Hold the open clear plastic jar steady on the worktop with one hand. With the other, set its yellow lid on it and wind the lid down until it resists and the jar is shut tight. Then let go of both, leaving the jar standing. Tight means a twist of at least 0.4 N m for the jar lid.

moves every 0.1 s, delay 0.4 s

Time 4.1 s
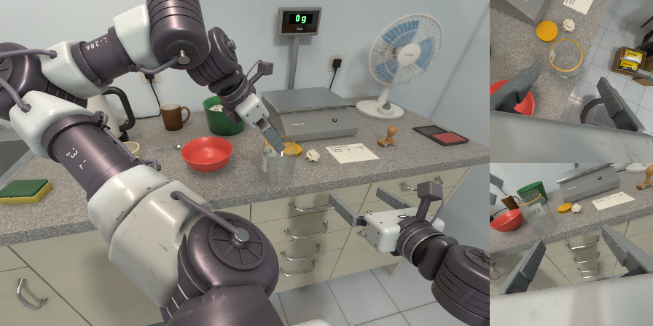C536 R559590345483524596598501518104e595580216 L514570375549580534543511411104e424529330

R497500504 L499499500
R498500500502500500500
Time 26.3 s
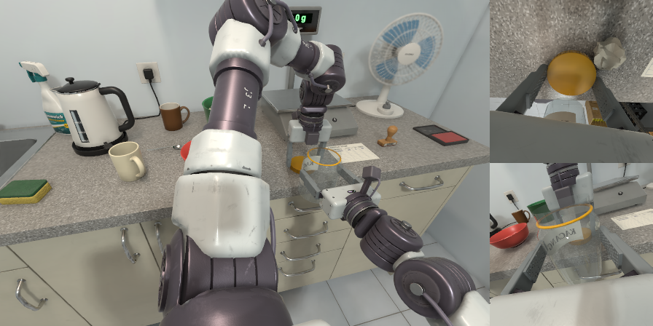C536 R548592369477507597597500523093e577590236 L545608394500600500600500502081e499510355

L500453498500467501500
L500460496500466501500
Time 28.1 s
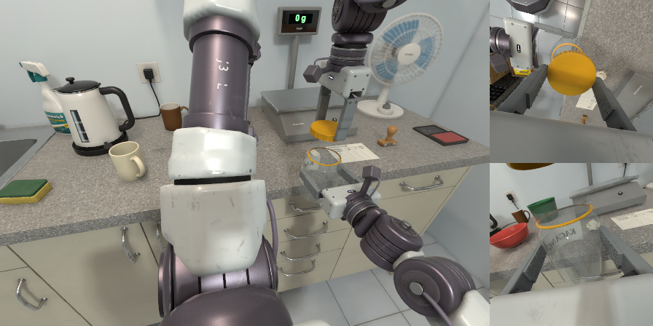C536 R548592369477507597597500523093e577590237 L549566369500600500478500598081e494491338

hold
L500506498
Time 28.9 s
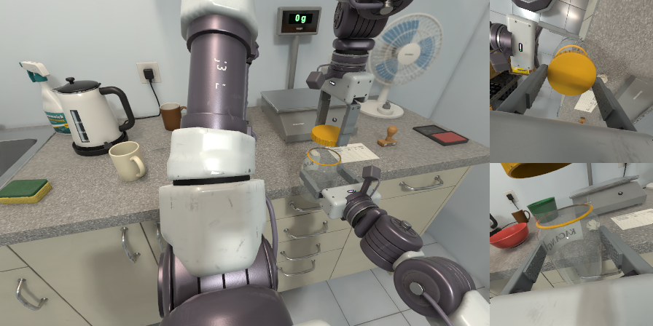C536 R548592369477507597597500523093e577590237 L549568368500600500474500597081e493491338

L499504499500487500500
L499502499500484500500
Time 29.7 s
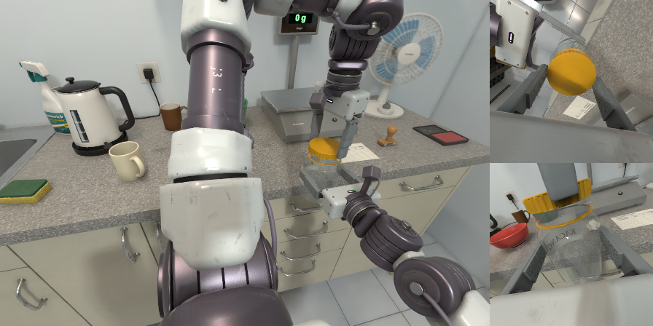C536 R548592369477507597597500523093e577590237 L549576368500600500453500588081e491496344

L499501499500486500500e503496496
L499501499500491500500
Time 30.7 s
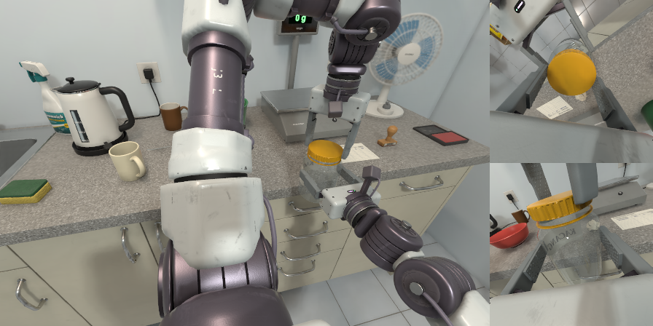C536 R548592369477507597597500523093e577590237 L549578368500600500422500563081e491497345

L499500498500516500500
L499500498500526500500
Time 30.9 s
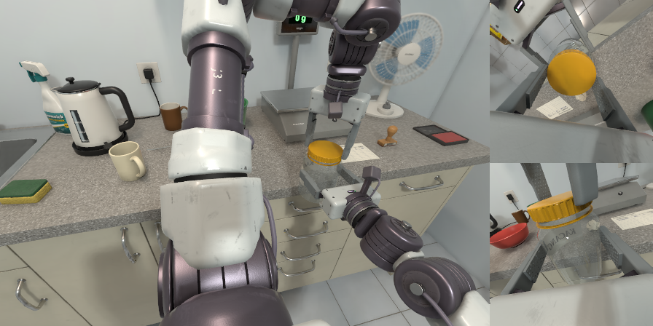C536 R548592369477507597597500523093e577590237 L549579368500600500422500563081e491497345

L499500498500538500500
L499500498500545500500
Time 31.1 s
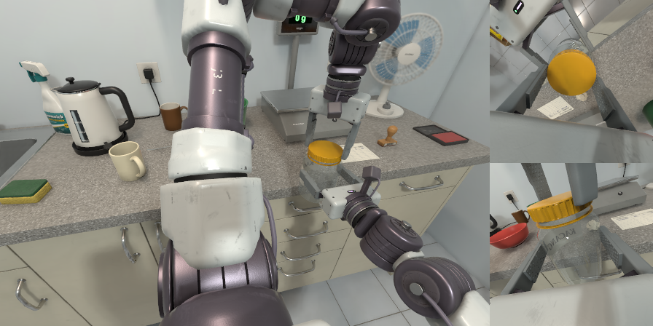C536 R548592369478507597597500523093e577590237 L549579368500600500424500565081e491497345

L499500498500549500500e503501500
L499500498500550500500
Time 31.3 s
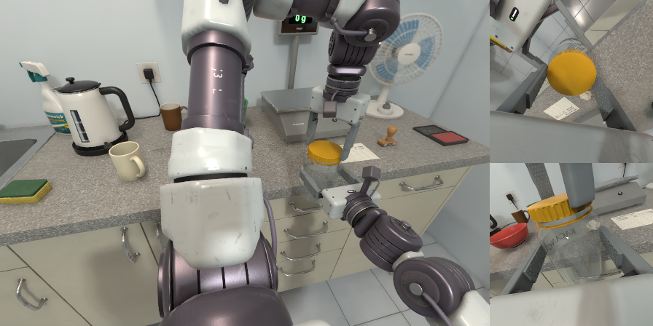C536 R548592369478507597597500522093e577590237 L549579368500600500434500575081e491497344

L499500499500549500500e502503503
L499500498500550500500
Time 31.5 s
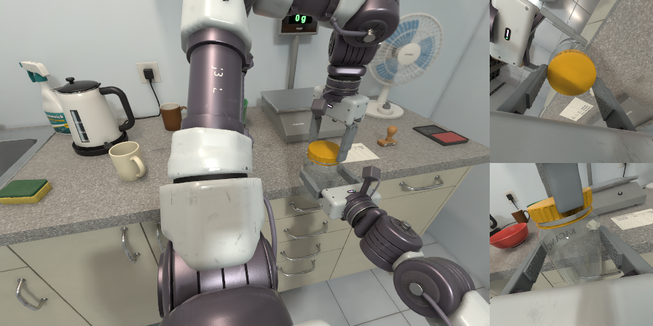C536 R548592369478507597597500523093e577590237 L549579368500600500459500591081e491496343

L499500498500550500500e503500501
L499500498500550500500e502503503
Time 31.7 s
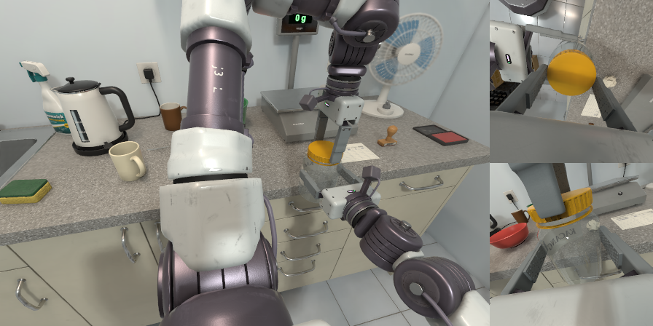C536 R548592369478507597597500523093e577590237 L549578368500600500494500600081e491495343

L499500499500550500500
L499500499500550500500e503501501
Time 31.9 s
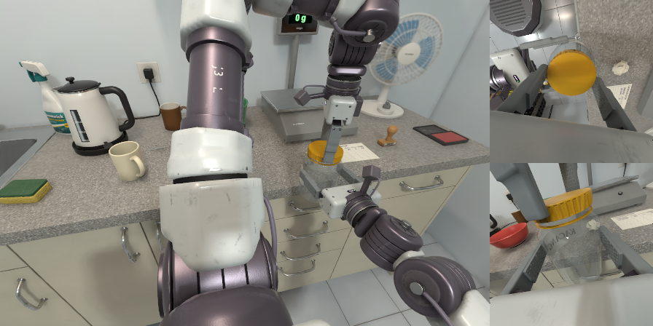C536 R548592369477508597597500523093e577590237 L549579368500600500530500595081e491495343

L499500499500550500500e502502503
L498500499500550500500
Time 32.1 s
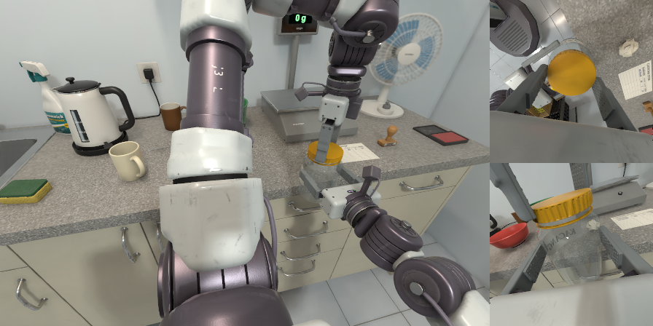C536 R548592369477508597597500523093e577590237 L549579368500600500562500579081e491495343

L498500499500550500500e502502502
L498500499500549500500
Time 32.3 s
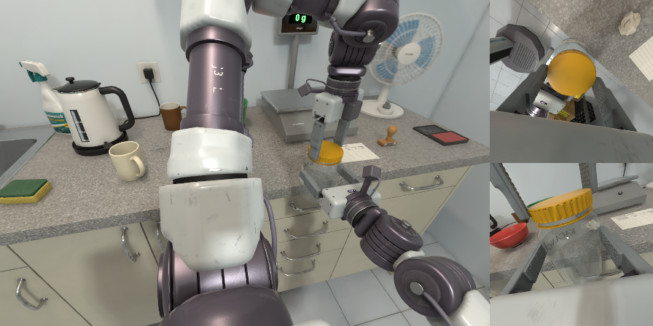C536 R548592369478508597597501523093e577590237 L549579368500600500586500551081e491495343

L499500499500550500500e504500500
L499500499500550500500e503502503
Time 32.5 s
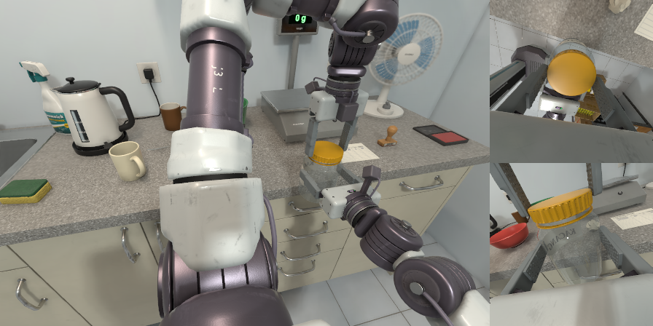C536 R548592369478508597597501522093e577590237 L549579368500600500599500517081e491495343

L499500499500550500500
L499500499500550500500e503503503
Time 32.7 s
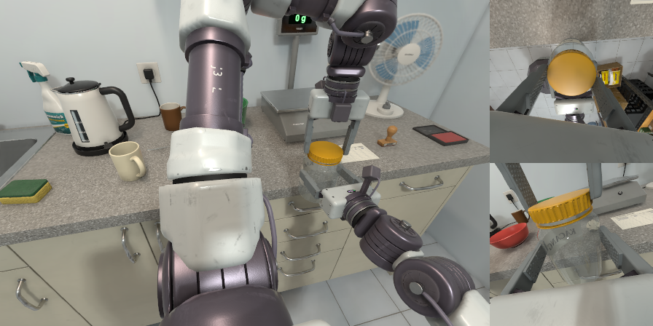C536 R548592369478507597597501522093e577590237 L549579368500600500598500481081e491495343

L499500499500550500500
L499500499500550500500e503501500
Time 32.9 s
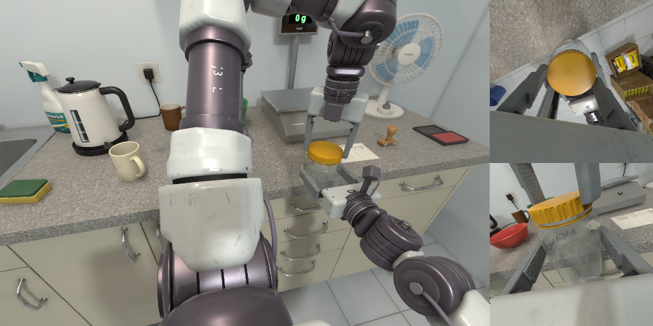C536 R548592369478507597597501522093e577590237 L549579368500600500585500447081e491495343

L499500499500550500500e502503503
L499500499500549500500
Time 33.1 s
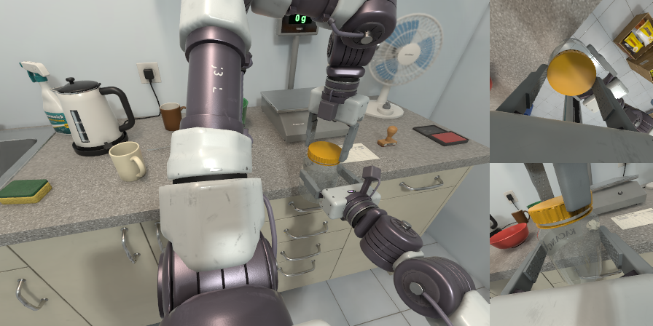C536 R548592369478508597597501522093e577590237 L548579368500600500561500420081e491495343

L499500499500547500500e503500500
L499500499500545500500e503503503
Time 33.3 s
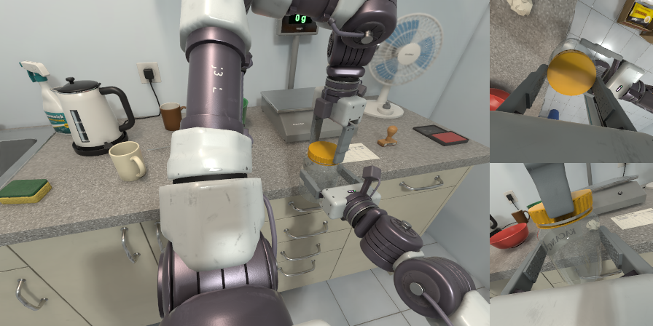C536 R548592369478508597597501522093e577590237 L548579368500600500528500404081e491495343

L500500499500539500500
L500500499500533500500
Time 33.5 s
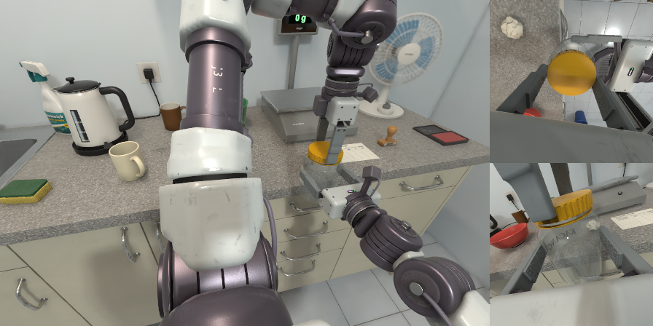C536 R548592369478507597597501522093e577590237 L548579368500600500491500400081e491495343

L499500498500521500500
hold
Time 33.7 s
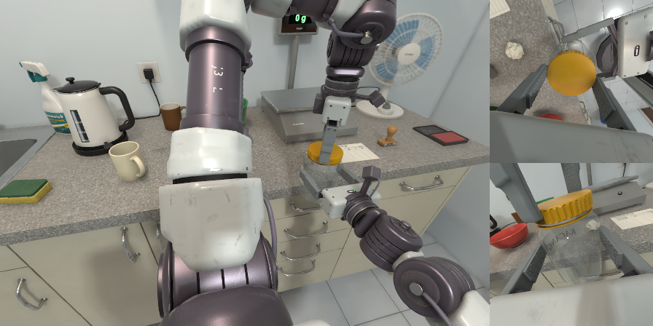C536 R548592369478507597598500522093e577590237 L548579368500600500460500409081e491495343

L499500498
hold
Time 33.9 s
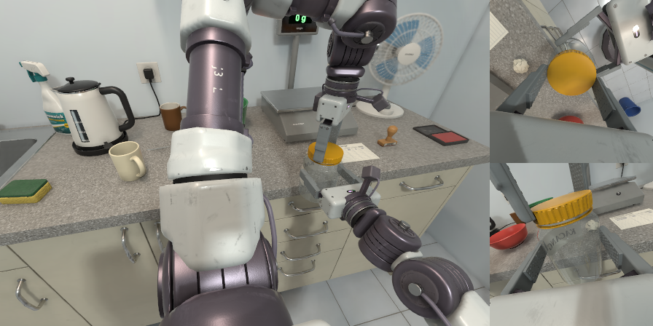C536 R549592369479507598598500521093e577590237 L549579368500600500438500422081e491495343

hold
L499499498
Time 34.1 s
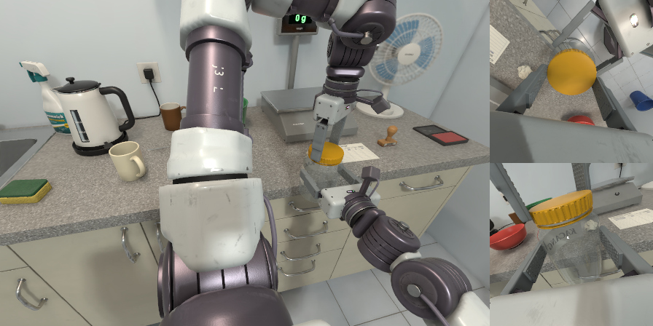C536 R549592369480507598598500520093e577590237 L548579368500600500430500428081e491495343

R497499499500496500511 L499498498
hold
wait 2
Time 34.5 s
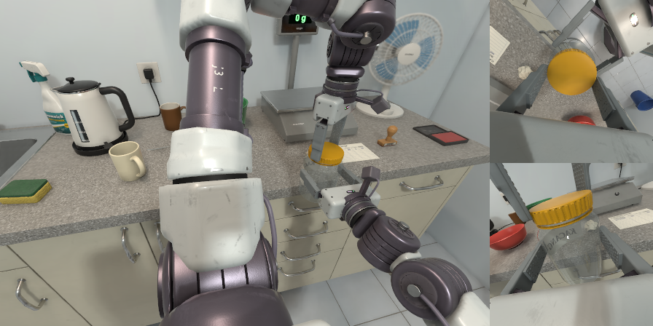C536 R549592369480507598598500520093e577591237 L549579368500600500430500428081e491495343

R500499496
R502498487 L498496500
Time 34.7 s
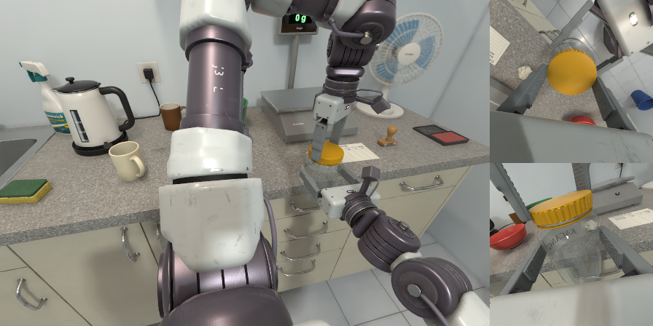C536 R549592369479508598598501521096e577590236 L548579368500600500429500430081e491495342

R504497477 L497493503
R507496467 L495492509
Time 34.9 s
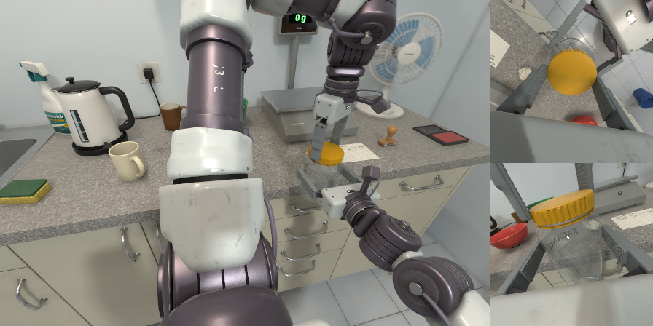C536 R548592369478507597597501522104e577590237 L548579368500600500428500431081e491494342

R508496462500500500500 L491492516
R510495462496501499500 L484494523501498500500
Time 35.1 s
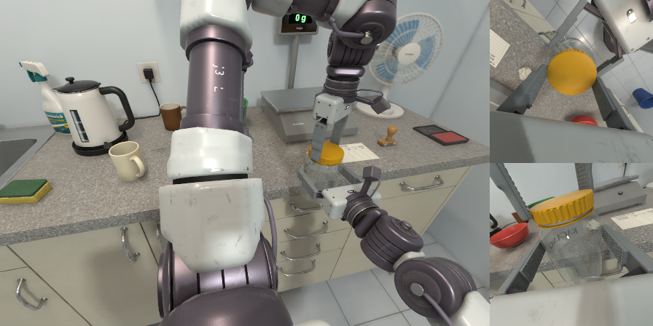C536 R548592368477508597597500523104e577590236 L548579368500600500428500431081e491494342

R510493464491502497500 L477496528501497500500
R510491468487502496500 L472498528501496500500
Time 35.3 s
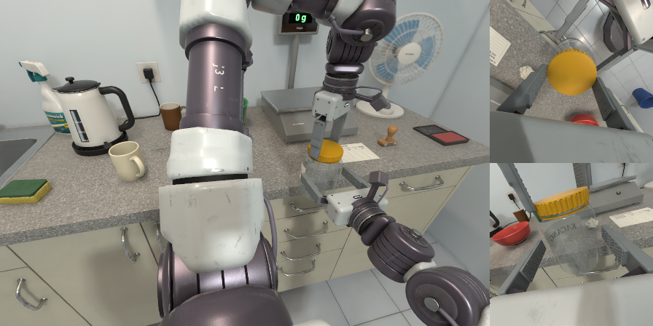C536 R550592362477508597597500523104e580591232 L548578369500600499428499431081e491494342

R511491471484502496500 L471499526501495500500
R511491473483502496500 L472501523500495500500
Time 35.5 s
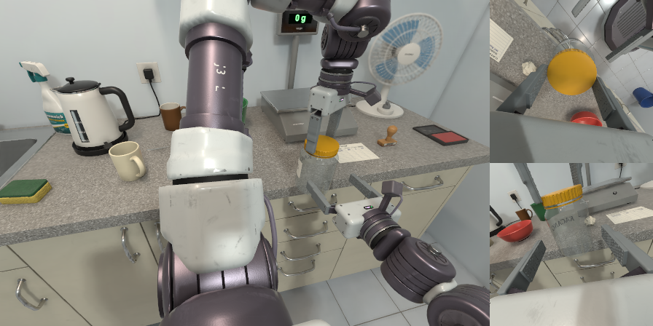C536 R552591354478508597597501522104e585592226 L546576374500600499428500430081e491494342

R511491474483503496500 L476503520500496500500
R511491477485503496500 L483504513501497500500
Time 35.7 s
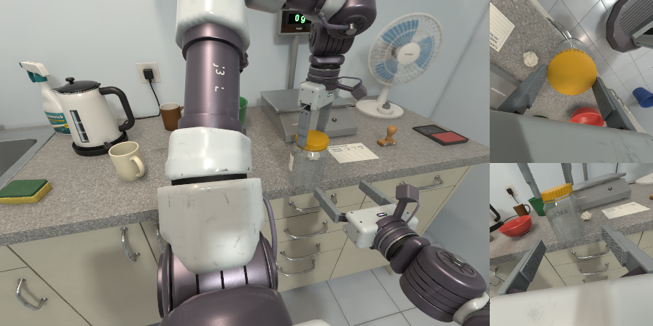C536 R554589347480516597598500521104e590588220 L540576380500600500430500429081e490494342

R509492480487503496500 L490504506
R507494484490503497500 L495504502
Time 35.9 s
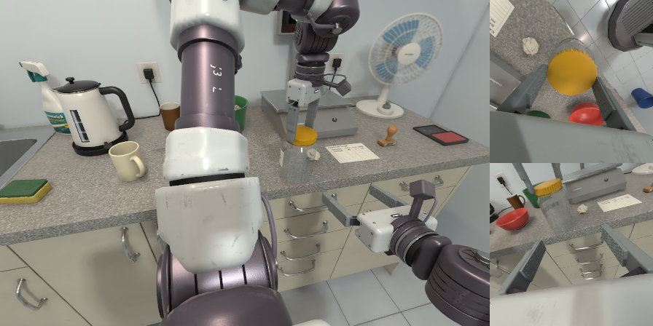C536 R557588341482528594598499519104e594580217 L535576386500600500433500426081e488495342

R505495488493502498500 L497503500
R502497492495501499500
